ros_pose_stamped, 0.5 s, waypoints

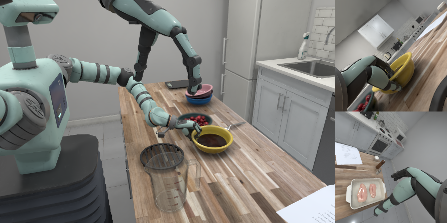R 338 -459 468, 0 0 -100, 67 -74 0, 81, tips 13 -10 103, 18 89 104, 3 90 105. L 577 33 47, 53 -19 -83, -78 28 -56, 5, tips 11 -15 107, 17 -32 91, 5 -33 90. Camera 271 -773 561, 20 89 -41, 97 -23 -4
right_pose: {position: {x: 0.3377, y: -0.4592, z: 0.4679}, orientation: {x: -0.933, y: -0.359, z: 0.000, w: 0.001}}
right_gripper: {position: 0.0806}
right_thumb: {thumb_x: 0.0126, thumb_y: -0.0103, thumb_z: 0.1033}
right_index: {index_x: 0.0178, index_y: 0.0890, index_z: 0.1043}
right_middle: {middle_x: 0.0034, middle_y: 0.0896, middle_z: 0.1053}
left_pose: {position: {x: 0.5767, y: 0.0334, z: 0.0469}, orientation: {x: -0.550, y: 0.782, z: -0.240, w: 0.168}}
left_gripper: {position: 0.0055}
left_thumb: {thumb_x: 0.0111, thumb_y: -0.0145, thumb_z: 0.1069}
left_index: {index_x: 0.0166, index_y: -0.0320, index_z: 0.0911}
left_middle: {middle_x: 0.0047, middle_y: -0.0332, middle_z: 0.0903}

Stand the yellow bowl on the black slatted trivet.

right_pose: {position: {x: 0.3368, y: -0.4590, z: 0.4681}, orientation: {x: -0.933, y: -0.359, z: 0.000, w: 0.001}}
left_pose: {position: {x: 0.5762, y: 0.0337, z: 0.0661}, orientation: {x: -0.549, y: 0.780, z: -0.246, w: 0.173}}
left_gripper: {position: 0.0000}
left_thumb: {thumb_x: 0.0095, thumb_y: -0.0451, thumb_z: 0.0997}
left_index: {index_x: 0.0148, index_y: -0.0222, index_z: 0.0804}
left_middle: {middle_x: 0.0069, middle_y: -0.0245, middle_z: 0.0796}
